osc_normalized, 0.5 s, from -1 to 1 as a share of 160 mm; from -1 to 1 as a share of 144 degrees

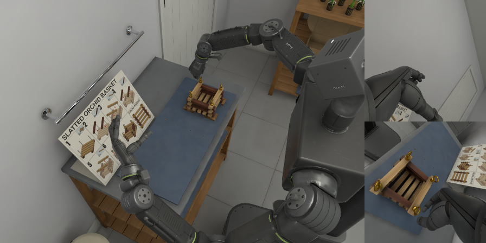R 527 -502 157, 0 -53 -85, 33 80 -50, 5, tips 13 27 104, 13 52 105, 5 36 62, -8 34 55, -18 32 50. L 567 115 510, -7 -99 15, -95 2 -30, 81, tips 13 10 103, 18 -89 104, 3 -89 105, -11 -90 102, -24 -88 86. Base. Camera 280 551 1195, 19 -57 -80, -95 -30 0

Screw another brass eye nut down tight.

[-0.007, -0.001, 0.001, -0.060, 0.036, 0.392, 0.87, 0.000, 0.000, 0.000, 0.000, 0.000, 0.000, 0.000, 0.000, 0.000, 0.000, 0.000, 0.000, 0.000, 0.000, 0.000, 0.000, 0.000, 0.000, 0.000, 0.000, 0.000, -1.00, 0.000, 0.000, 0.000, 0.000, 0.000, 0.000, 0.000, 0.000, 0.000, 0.000, 0.000, 0.000, 0.000, 0.000, 0.000, 0.000, 0.000, 0.000]
